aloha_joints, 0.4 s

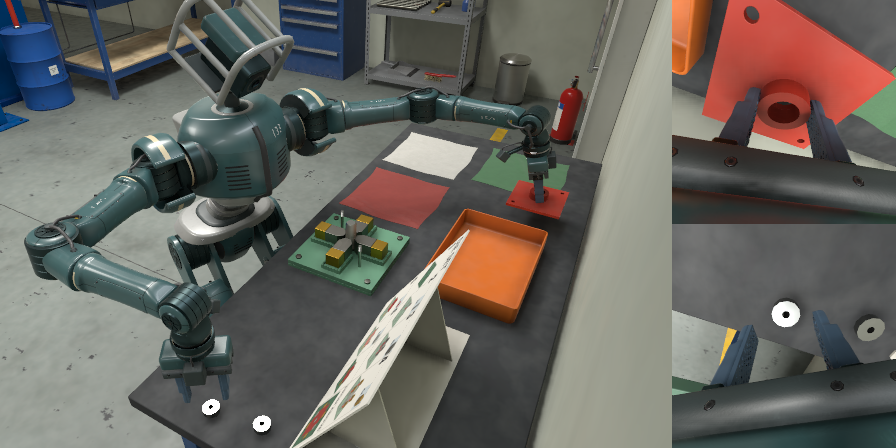R joints 99 60 -98 84 -86 90 -120, 504 -386 56, 1 -1 -100, 59 81 0, 56. L joints 100 57 -95 47 -95 82 24, 565 586 96, 21 15 -97, -56 83 1, 46. Torso joints 313. Base. Camera 1071 -571 819, -61 53 -58, 66 75 -1
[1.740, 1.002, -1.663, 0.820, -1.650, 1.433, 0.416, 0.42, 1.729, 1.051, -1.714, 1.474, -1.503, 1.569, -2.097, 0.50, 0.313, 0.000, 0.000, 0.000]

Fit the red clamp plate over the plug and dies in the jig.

[1.824, 1.143, -1.632, 1.199, -1.655, 1.536, 0.469, 0.33, 1.729, 1.052, -1.714, 1.475, -1.503, 1.568, -2.097, 0.50, 0.313, 0.000, 0.000, 0.000]
